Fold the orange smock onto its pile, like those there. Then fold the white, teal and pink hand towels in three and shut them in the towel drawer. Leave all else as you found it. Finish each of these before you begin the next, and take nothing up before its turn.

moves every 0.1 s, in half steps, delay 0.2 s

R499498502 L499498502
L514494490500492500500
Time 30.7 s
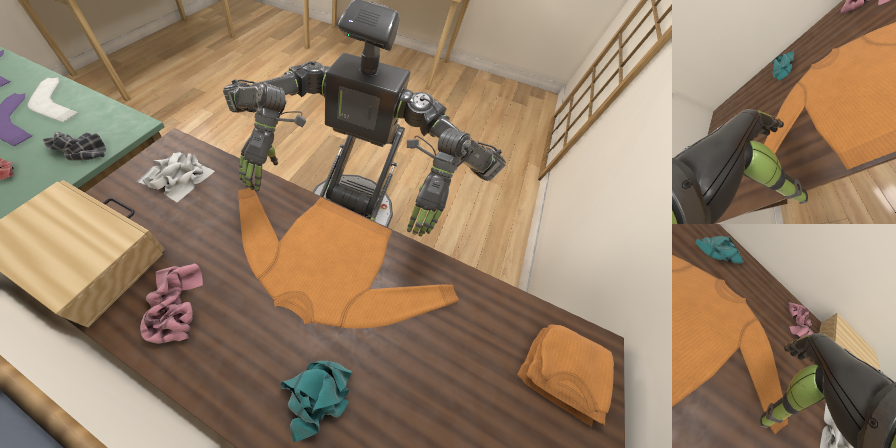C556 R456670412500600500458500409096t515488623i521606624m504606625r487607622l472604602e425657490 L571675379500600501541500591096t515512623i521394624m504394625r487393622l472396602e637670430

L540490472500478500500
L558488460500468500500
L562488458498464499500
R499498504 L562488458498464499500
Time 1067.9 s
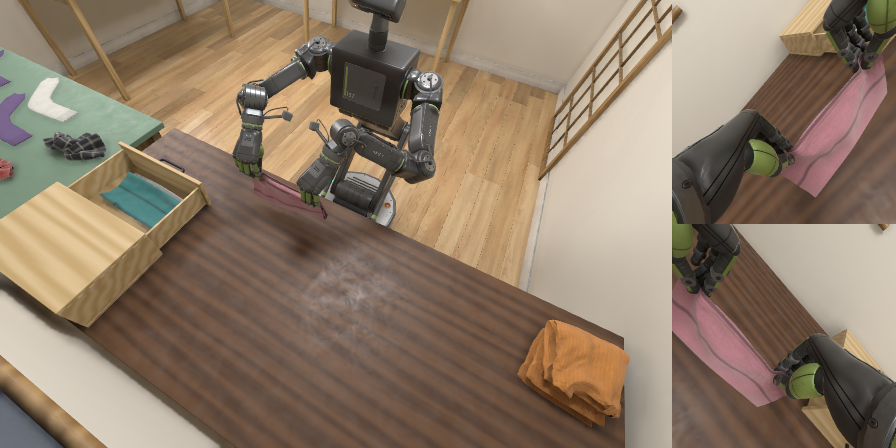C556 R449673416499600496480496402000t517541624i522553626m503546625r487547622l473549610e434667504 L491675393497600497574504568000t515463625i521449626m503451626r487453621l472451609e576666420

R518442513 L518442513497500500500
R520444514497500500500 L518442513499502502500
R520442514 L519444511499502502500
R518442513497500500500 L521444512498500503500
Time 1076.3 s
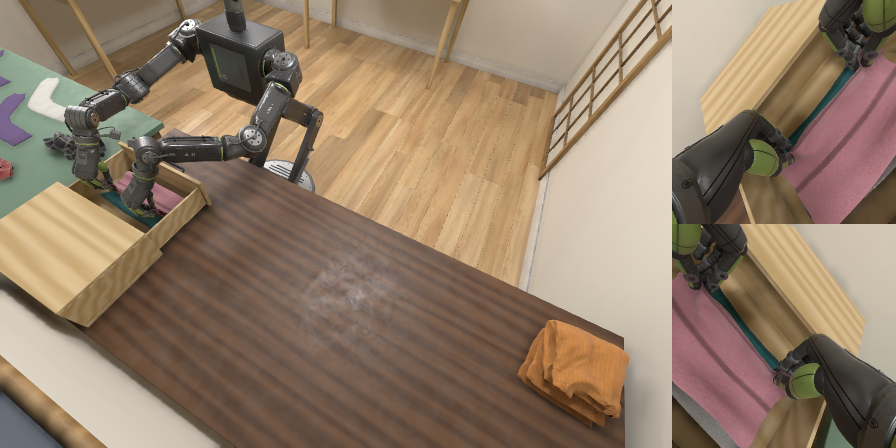C556 R317701421502600509480510403000t517541624i522553626m503546625r487547622l473549610e321668514 L359702397508600507574490567000t515463625i521449626m503451626r487453621l472451609e439668446

hold
hold
hold
R502498501494500501500t504540476i496473487r500501500 L500498500498500503500t506456475
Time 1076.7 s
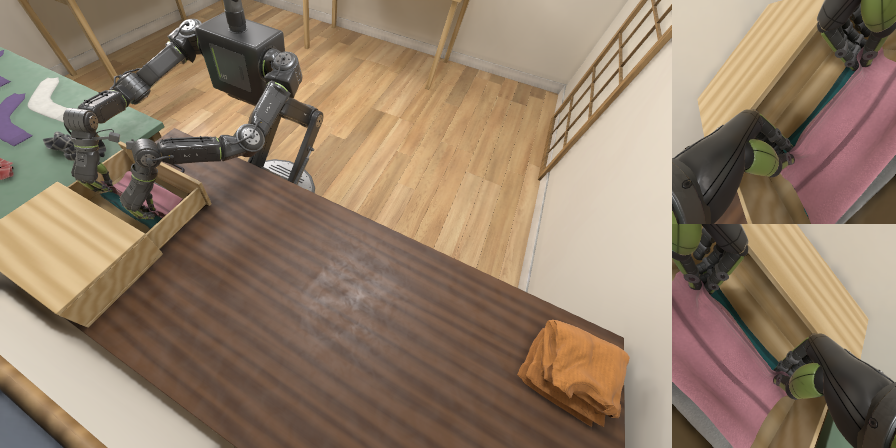C556 R317701420502599510480510403000t517541624i522553626m503546625r487547622l473549610e322668513 L359702397508599506574490567000t515463625i521449626m503451626r487453621l472451609e438668447

R503498500492500501500t502528485i497483492m501497496r500506501l498505500 L497496498494500508500t504468485i498517492m502505496r500495501l499495501
R502498497489500502500t499503497i499502499m500512501r500513501l498511501 L497496498493500510500t501492496i499497499m501490500r499485501l499486501
R501496496489500502500t498485501i500514500m500520501r499521500l499519500 L497496498493500510500t500511500i500484501m501484500r500482501l500479500
R502496497489500502500t498481501i501517500m501517501r500517499l500516500 L498498496491500509500t501515500i500482499m501486499r500483500
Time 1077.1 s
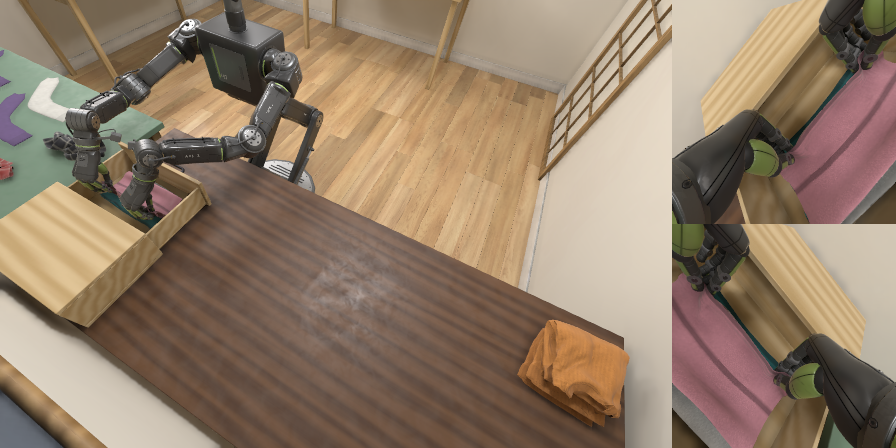C556 R318701420501600506480506402000t517542624i521554627m503548625r487550622l472551610e321669514 L358702396504600504574494567000t515463625i521449626m503450626r487450622l472449610e439669447

R502498497489500502500t499480502i500515499m501515500l501510499 L498498496491500509500t501519500i500483498m501486499r501491499l501492499
R502498497488500503500t500491500i500506499m501507500r501505500l501506499 L497496498494500508500t500508500i500493499m500493500r501495499l501495499
R500498497488502503500t500498500i500500499m500503500 L497496498493500510500t500502500i500499500
R500498497488502503500r500501500 L500500497490500510500
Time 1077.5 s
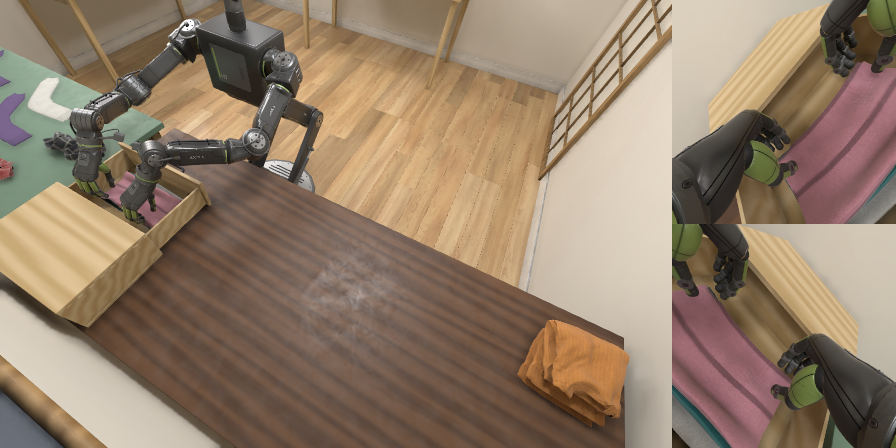C556 R318701418499600496480496402032t515523625i521571626m504569625r487569622l472569609e320673517 L357702395497600498574504567033t515477624i521429625m504431625r487432621l472431609e442672446

R501500498486500502500e490510515 L501500498490500510500
R500502500486500502500i500499500 L500500500490500510500t500499500e520512500
R497502500485500504500 L501502498489500512500
R500500500483500503500 L501500498489500512500
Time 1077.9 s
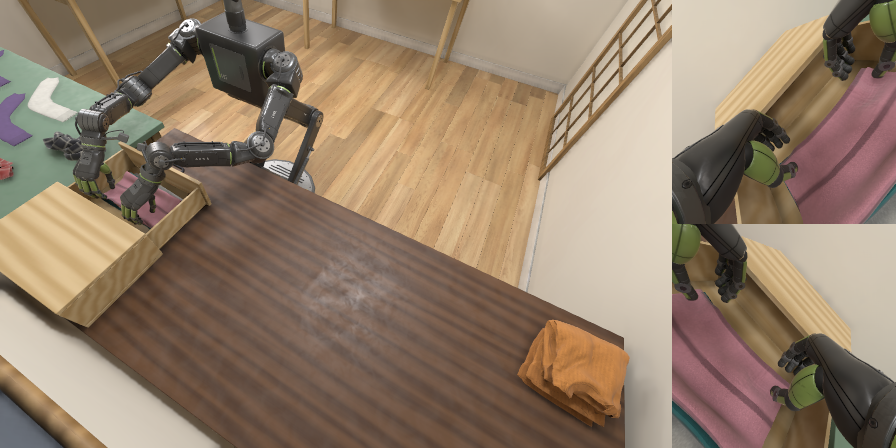C556 R317701417497599488479487403031t515524624i521570625m504569625r487570622l473572609e318675520 L356702394490599492574513566031t515477624i521431625m504430625r488431621l473428609e445675447

R500500500486500502500 L500500500492500511500
R500498500492500501500 L500500500494500508500
hold
L502498501
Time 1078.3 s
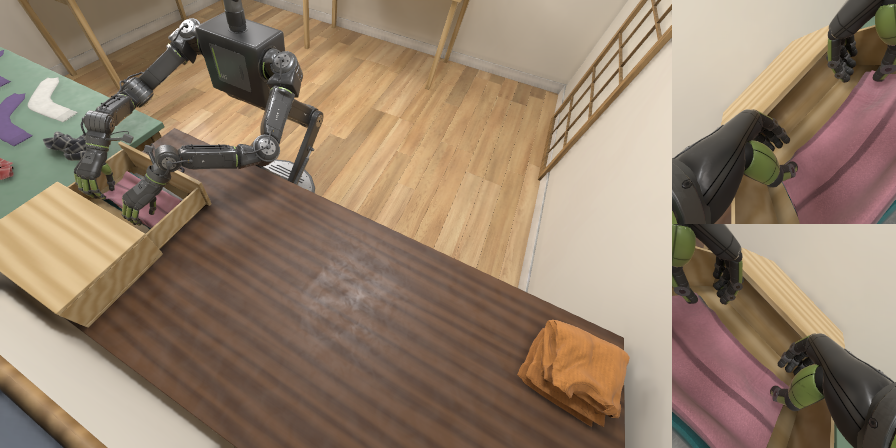C556 R317702416495597477480477405030t515524625i521569625m504569625r487570622l473572609e316679524 L356702393482597485572524565031t515476624i521431625m504430625r488431621l473428609e450678447

hold
hold
R503478507497498500500t500498500i500502500m500502500r500502500l500502500 L503478507t500502500i500498500m500498500r500498500l500498500
R506458512 L506458512497500500500
R508448513 L508448516
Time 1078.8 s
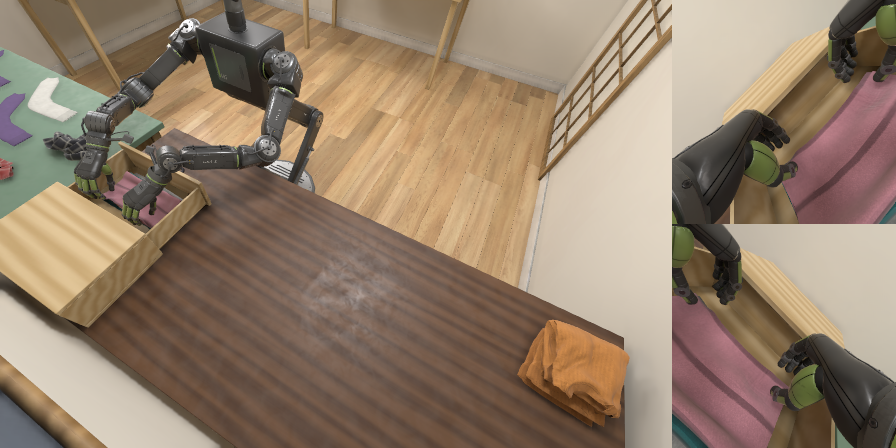C556 R317701416495597477480476405030t515524625i521569625m504569625r487570622l473572609e316679524 L356702393482597484572524565031t515476624i521431625m504430625r488430621l473428609e450679447

R511450515499500502500 L510450517
R512452521 L513450519499500502500
R513450524497500500500 L515450523
R515450528 L516450529
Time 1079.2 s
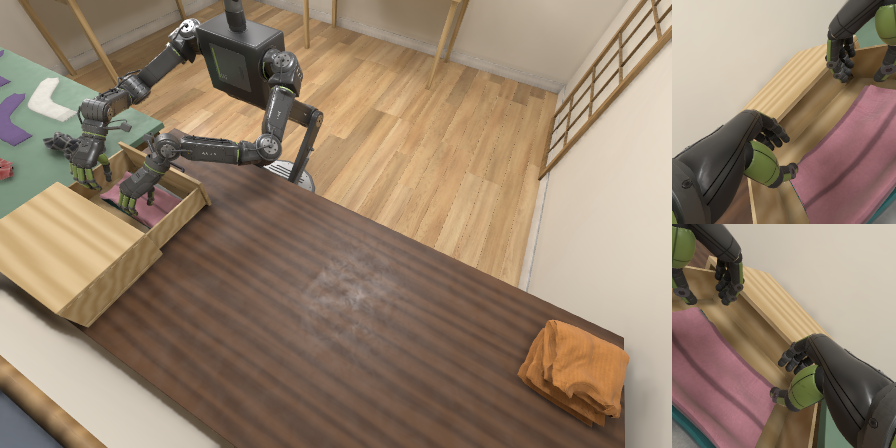C556 R318691419495597475481474405034t515522625i521571625m504571625r487572622l473573609e314677525 L358692396481597483572526565034t515478624i521429625m504428625r488429621l473426609e452677446

R518452530 L518450530
R519454531499500502500 L521452530499500502500
R522458531497500500500 L524456532
R530466534494502501500 L532464530499498502500
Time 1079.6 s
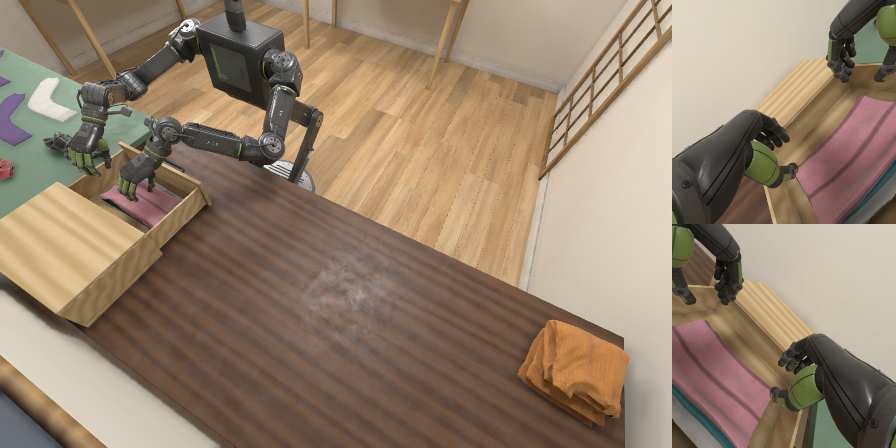C556 R322681424494596473481473406034t515522625i521571625m504571625r487572622l473573609e312674527 L361682402480596482571527565034t515478624i521429625m504428625r488429621l473426609e455674444

R536476536490506503500 L538470530496498502500
R539484538488508503500 L543476529495498504500e540500496
R541486539488506503500 L545476530497496505500e543502499
R544488539488506503500 L548478529498496503500e540500499
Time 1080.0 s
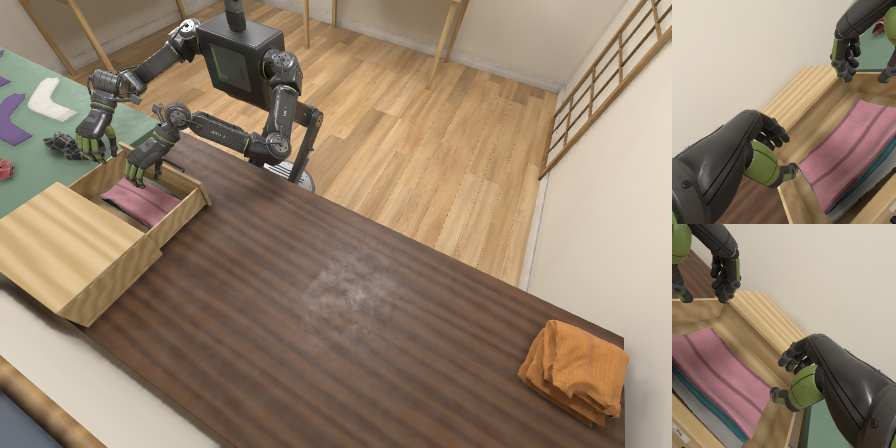C556 R329674432491594467478466409034t515522625i521571625m504571625r487572622l473573609e310676531 L369674408478595479570530565034t515478624i521429625m504428625r488429621l473426609e462673443

R542488537489508502500 L548478529498496503500
R542490537489508502500 L546480528498496503500
R542488537488506503500e504512505 L546478528496496502500
R542492537488506503500e505510503 L546480528496498502500
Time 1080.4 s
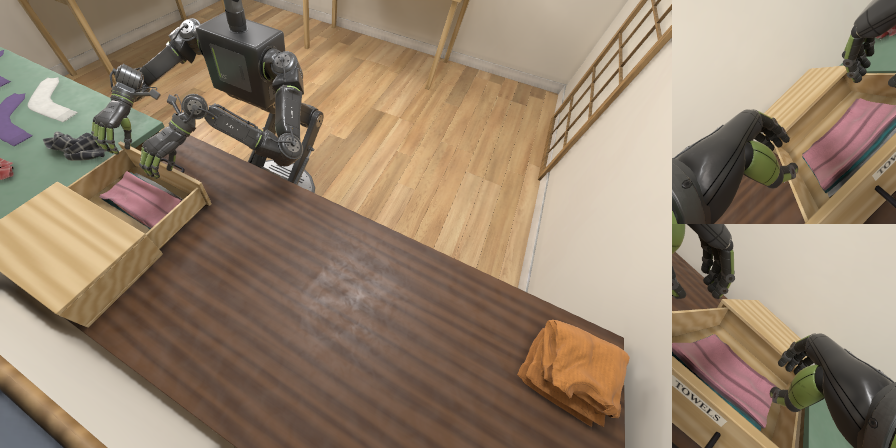C556 R337672439488591460474458413034t515522625i521571625m504571625r487572622l473573609e310679533 L378670414476594476567534566034t515478624i521429625m504428625r488429621l473426609e469674443

R540498536489508505500 L545480527497498505500
R544510531489508505500 L546484525498496503500
R543520526488508506500 L545488523499496502500
R541528525488508506500 L545492520497496500500
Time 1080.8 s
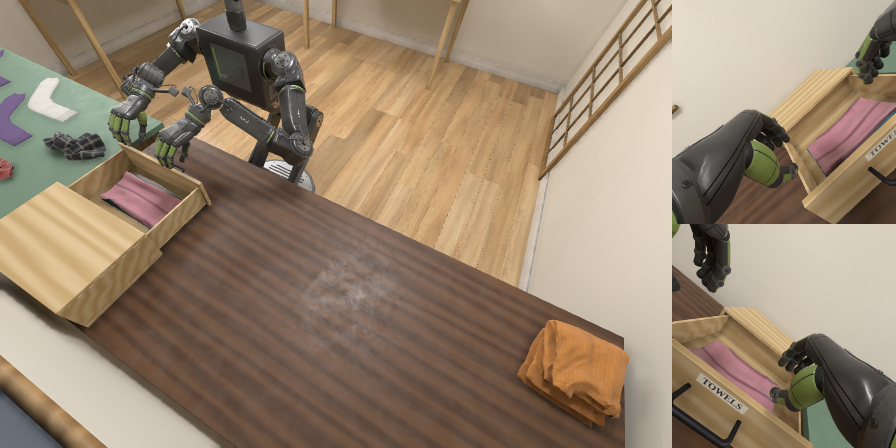C556 R345671446483586452471449419034t515522625i521571625m504571625r487572622l473573609e311682533 L388666419474593473564538567034t515478624i521429625m504428625r488429621l473426609e478674444

R541532525488510506500 L543490519497496500500
R543532523488510506500 L543490519499496502500
R541532522487508505500 L545492520499496502500
R540532524487508505500e526528499 L544492521
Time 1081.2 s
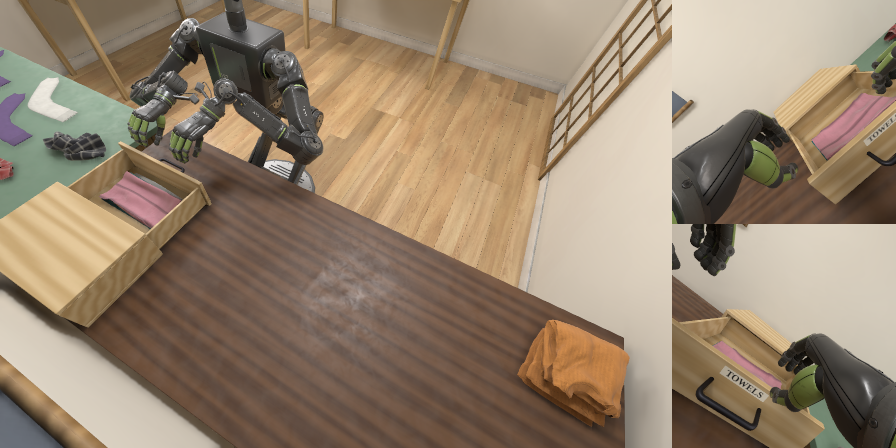C556 R355679452474580445468440427034t515522625i521571625m504571625r487572622l473573609e318691533 L399664423474592470561540568034t515478624i521429625m504428625r488429621l473426609e488673446

R540534524488510506500e528526495 L542492520497498500500
R543534523489510505500 L542492520497496500500
R538530522489508505500 L539492518499496502500
R524518515492504504500 L525494513
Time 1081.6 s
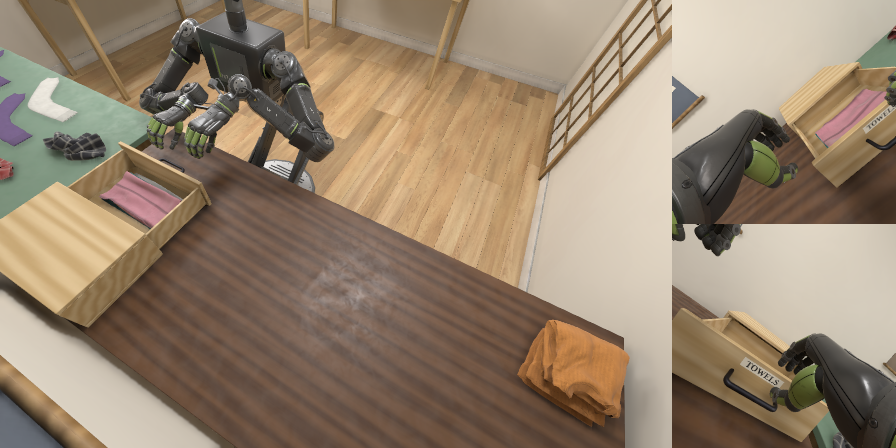C556 R364686456467573440466432435034t515522625i521571625m504571625r487572622l473573609e324697532 L408662427474591468559542569034t515478624i521429625m504428625r488429621l473426609e498672449

R505506506497502500500
hold
R496498502
L499498502
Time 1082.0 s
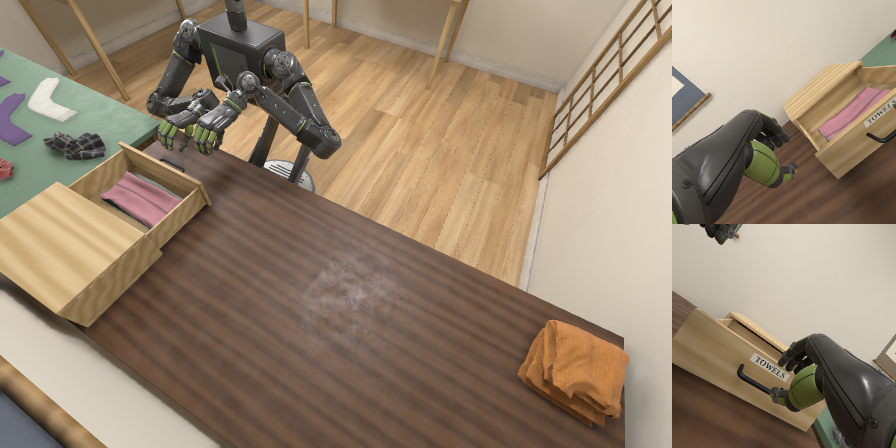C556 R367688458465571438465429439034t515522625i521571625m504571625r487572622l473573609e327700532 L412662429473591468558542570034t515478624i521429625m504428625r488429621l473426609e501671451

hold
hold
hold
hold
Re490484490
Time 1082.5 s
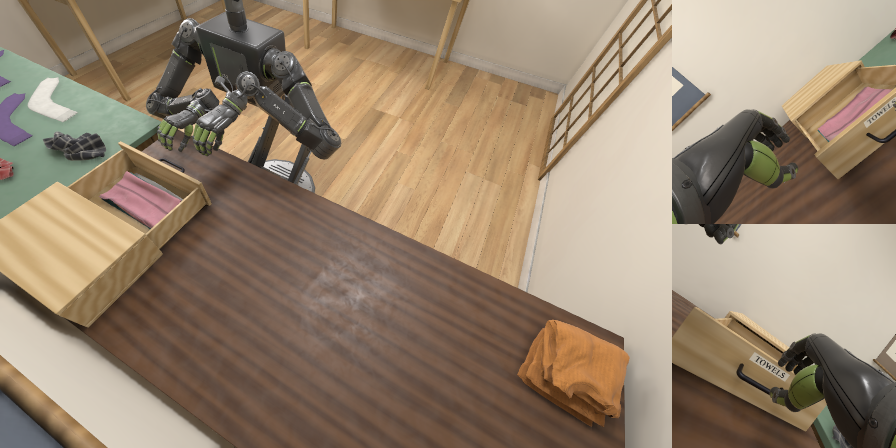C556 R367688458465571439465429438034t515522625i521571625m504571625r487572622l473573609e327700532 L412662429473591468558542570034t515478624i521429625m504428625r488429621l473426609e501671451

Re475458477
Re468440470
Re470436466
Re474434467
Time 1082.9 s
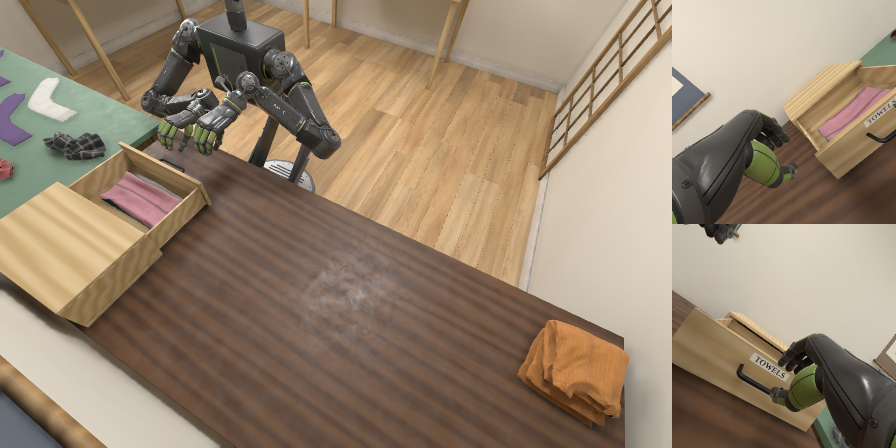C556 R367688458465570438465429439034t515522625i521571625m504571625r487572622l473573609e325696530 L412662429473591468558542570034t515478624i521429625m504428625r488429621l473426609e501671451

Re482432467
Re485430470
Re489432470
R498498503e494436474
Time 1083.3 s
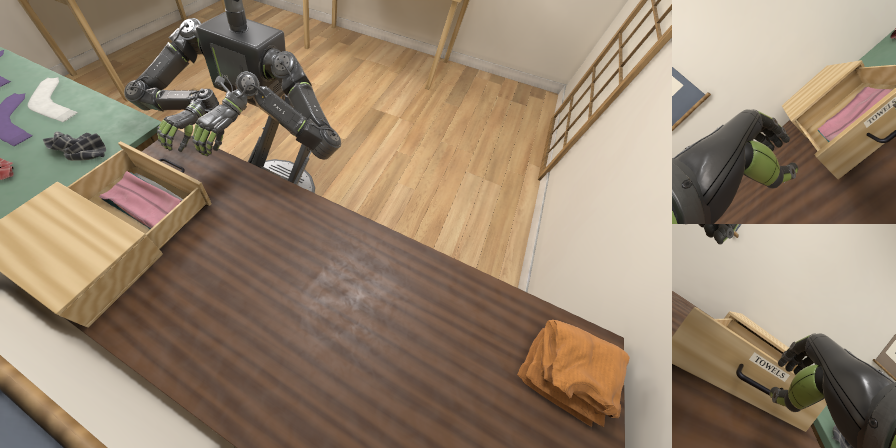C556 R367688458465570438465429439034t515522625i521571625m504571625r487572622l473573609e318678521 L412662429473591468558542570034t515478624i521429625m504428625r488429621l473426609e501671451

Re497458483
hold
hold
R500500500
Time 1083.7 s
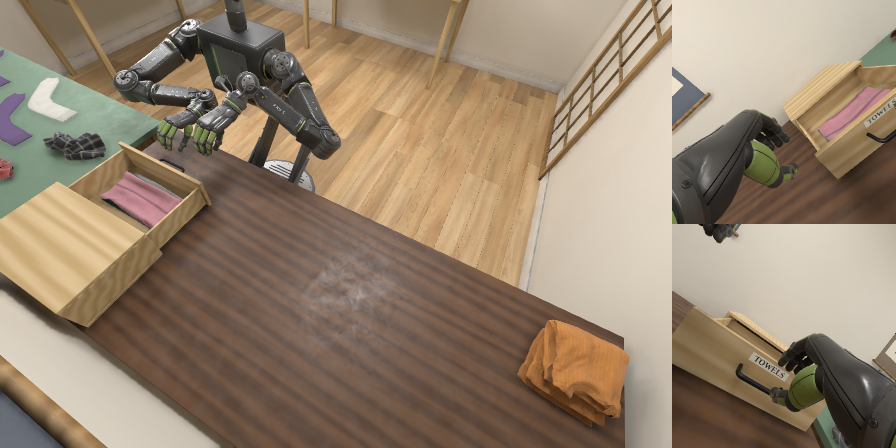C556 R367688458465570438465429439034t515522625i521571625m504571625r487572622l473573609e317669518 L412662429473591468558542570034t515478624i521429625m504428625r488429621l473426609e501671451

R499508494
R495518489
R495522487
R493524485
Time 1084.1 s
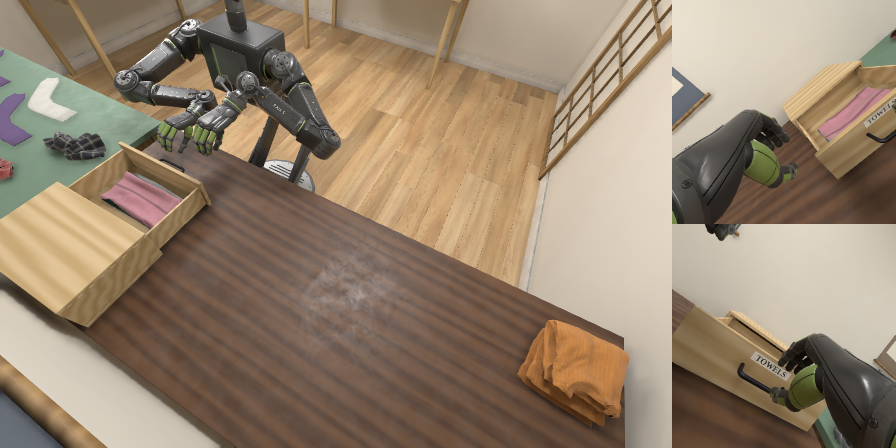C556 R367690457465571438465429439034t515522625i521571625m504571625r487572622l473573609e317669518 L412662429473591468558542570034t515478624i521429625m504428625r488429621l473426609e501671451

R495524487
R495522487500500500500
R496522485
R496522485e504502498
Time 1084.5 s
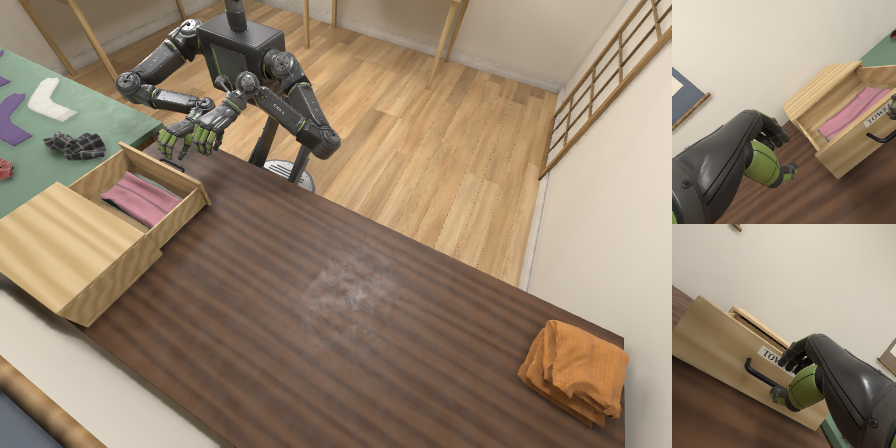C556 R366695453465571438465429439034t515522625i521571625m504571625r487572622l473573609e317672519 L411662429473591468558542570034t515478624i521429625m504428625r488429621l473426609e501671451

R493522485
R495520487500500500500
R497512493
R498502499
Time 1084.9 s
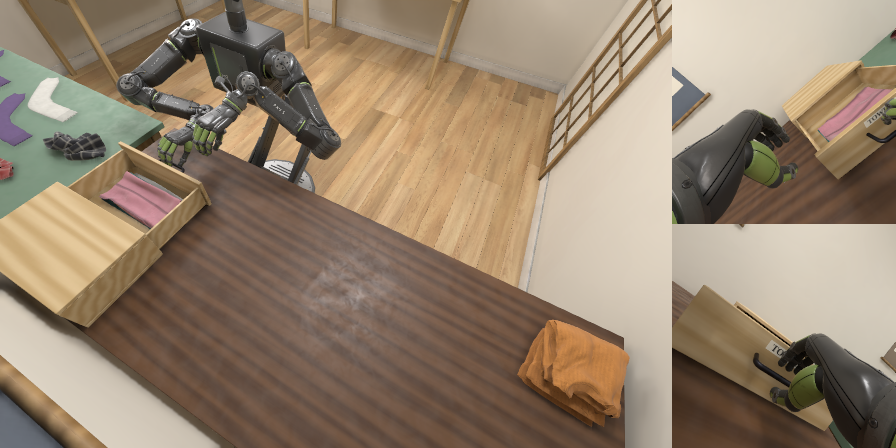C556 R364701449465571439465429438034t515522625i521571625m504571625r487572622l473573609e318673519 L412662429473591468558542570034t515478624i521429625m504428625r488429621l473426609e501671451

hold
hold
Rt500506500i500495500m500495500r500495500l500495500
R500498503
Rt500506500i500495500m500495500r500495500l500495500
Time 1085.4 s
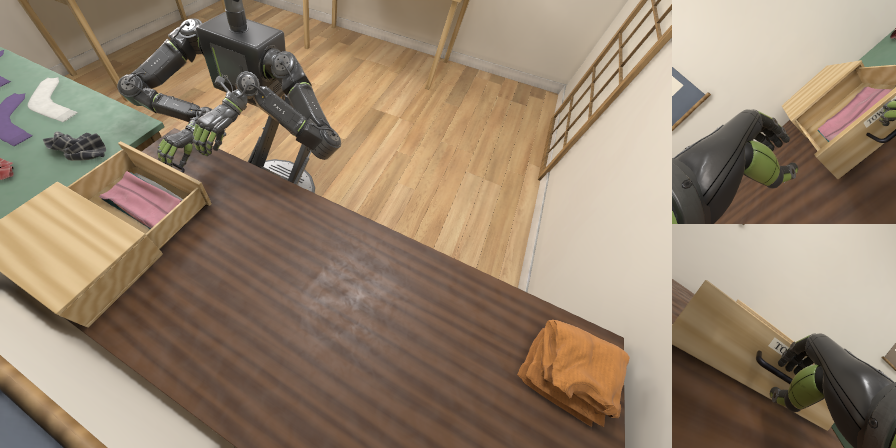C556 R364702448465571439465429438033t515523625i521570625m504571625r487571622l473573609e318674519 L412662429473591468558542570034t515478624i521429625m504428625r488429621l473426609e501671451

Rt500505500i500495500m500495500r500495500l500495500
Rt500505500i500495500m500495500r500495500l500495500
Ri500495500m500495500r500495500l500495500
Rt500505500i500494500m500494500r500495500l500495500
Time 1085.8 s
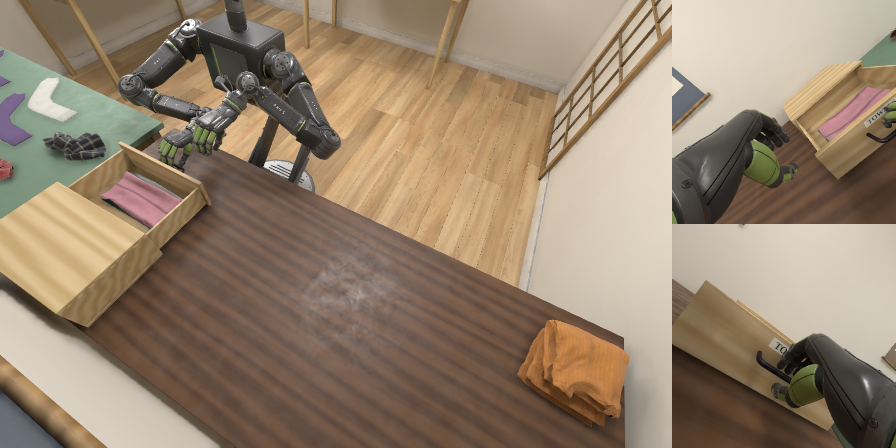C556 R364702448465571439465429438020t515529625i521565626m504565626r487565622l473567609e318674519 L412662429473591468558542570034t515478624i521429625m504428625r488429621l473426609e501671451

Rt500505500i500495500m500495500r500495500l500495500
Rt500505500i500494500m500494500r500495500l500495500
Rt500505500i500494500m500494500r500495500l500495500
Rt500505500i500494500m500494500r500499500l500495500
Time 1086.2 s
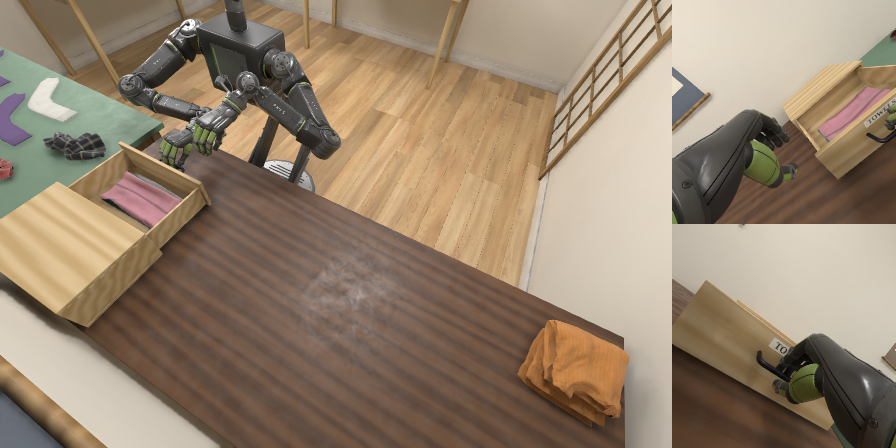C556 R364702448465571439465429438007t515536625i521557626m504557626r487559622l473560609e318674519 L412662429473591468558542570034t515478624i521429625m504428625r488429621l473426609e501671451

Ri500499499m500499499l500495500
Rt501516494i499491496m501496497r501496498l500494500
Rt504530485i498483492m501492495r501494498
Rt506540475i498477488m501487493r501493497
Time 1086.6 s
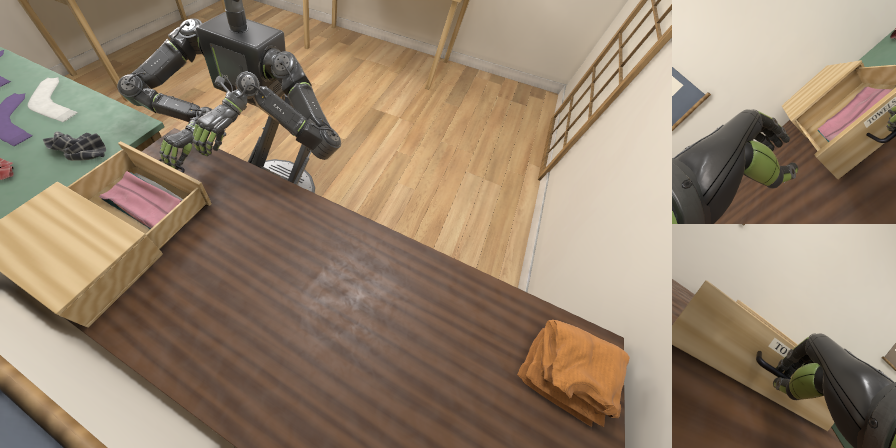C556 R364702448465571439465429438002t515538625i522555626m504555626r487558622l473554609e318674519 L411662429473591468558542570034t515478624i521429625m504428625r488429621l473426609e501671451

Rt506538477l501496499
Ri499478489l502495498
Rt505537478m500490495
hold
hold
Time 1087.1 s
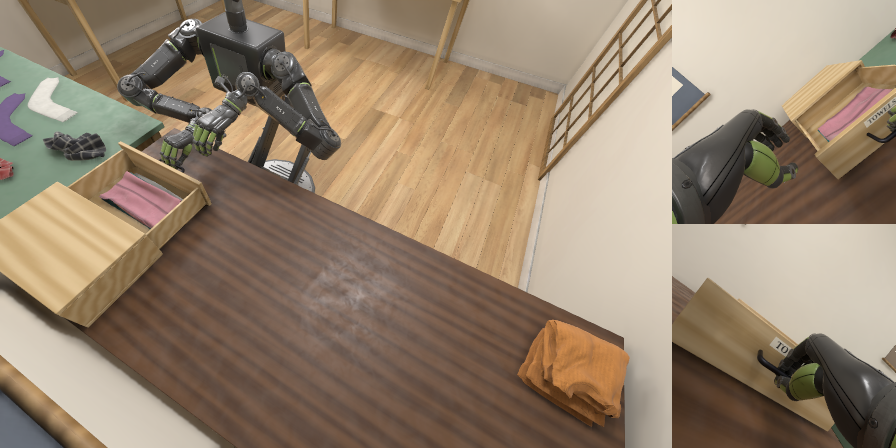C556 R364702448464571439466429438000t516541623i521553625m504552625r488556621l472554610e318674519 L411662428473591468558542570034t515478624i521429625m504428625r488429621l473426609e501671451

R500494503t505538477l501496499
R498494499
R495494494
R489494485
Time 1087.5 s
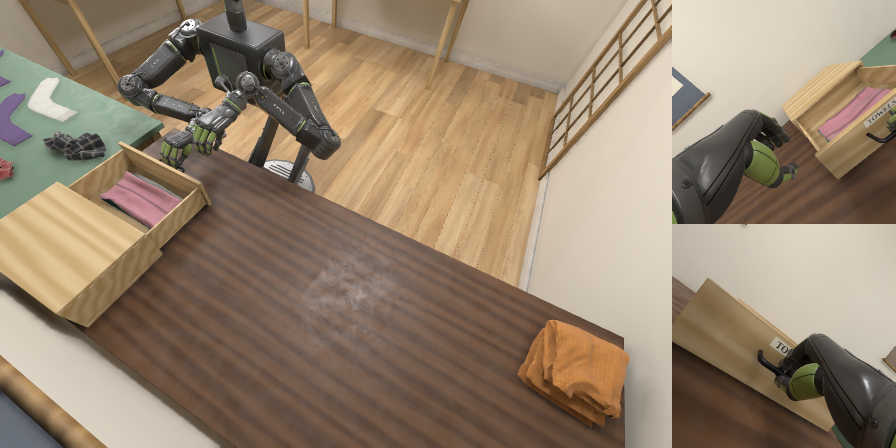C556 R364702448464571439466430438000t515541624i521552625m503551625r488556621l472553610e318674519 L412662429473591468558542570034t515478624i521429625m504428625r488429621l473426609e501671451

R485494477
R479494470
R477494466
R477494464
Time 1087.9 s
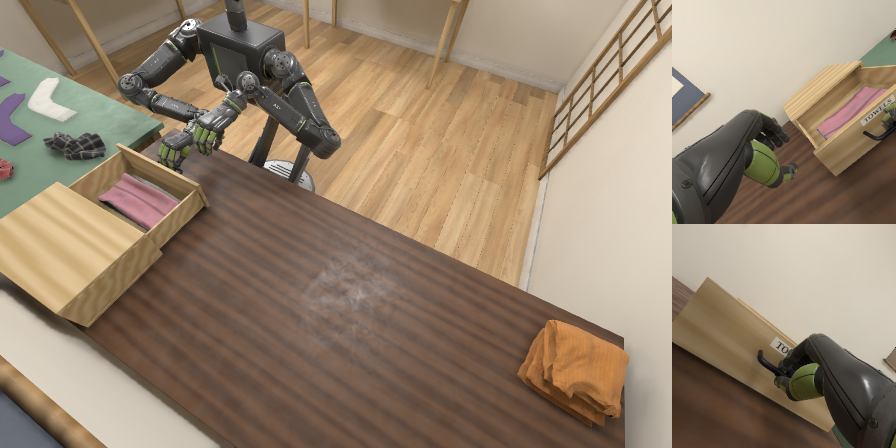C556 R362702445464571439466430438000t515540624i521551624m503550624r488555621l472553610e318673519 L412662429473591468558542570034t515478624i521429625m504428625r488429621l473426609e501671451

R476494461
R476494461
R476494461498500499500
R476494461
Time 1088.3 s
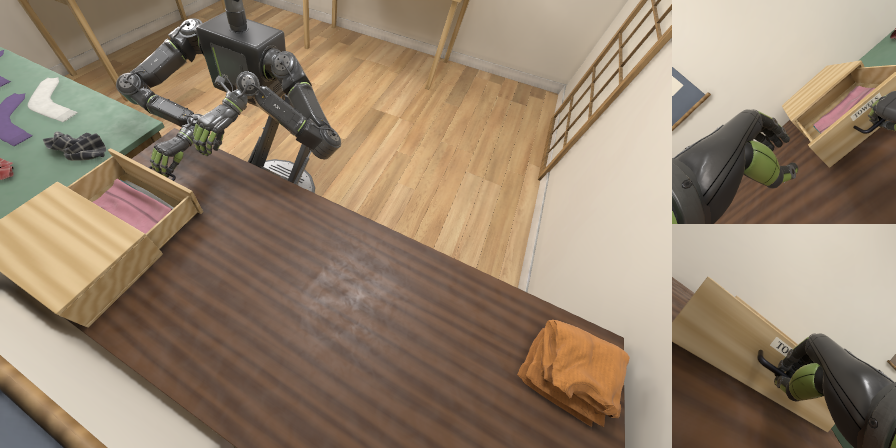C556 R358702436464571440466430438000t515541624i521551624m503550624r488555621l472553610e318672519 L412662429473591468558542570034t515478624i521429625m504428625r488429621l473426609e501671451

R476494461
R478494462
R478494462
R476494461
